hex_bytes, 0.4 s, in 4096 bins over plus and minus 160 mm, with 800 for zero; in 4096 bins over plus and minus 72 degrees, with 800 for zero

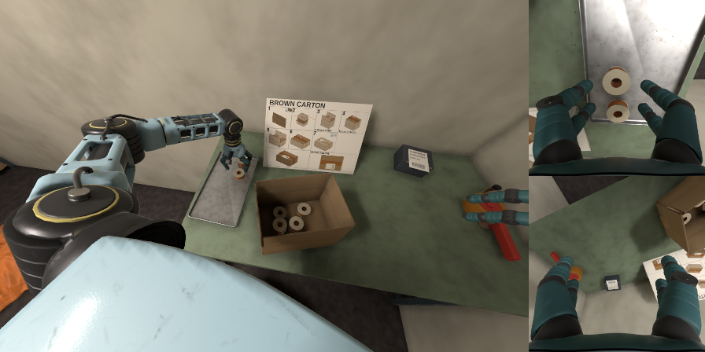R 437 301 110, 8 96 27, -88 -6 47, 112, tips 18 -66 131, 19 67 131, -19 66 131, -19 -66 131. L -115 599 482, -1 100 -1, -99 -1 16, 62, tips 19 39 131, 19 -39 131, -19 -39 131, -19 40 131. Base. Head 29 54. Camera 679, 0 82 58, 100 0 0

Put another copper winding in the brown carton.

8048017FD8008008000008008008008008008008008008008008008008077FC85E80A80280170D800800800800800800800800800800800800800800800800800
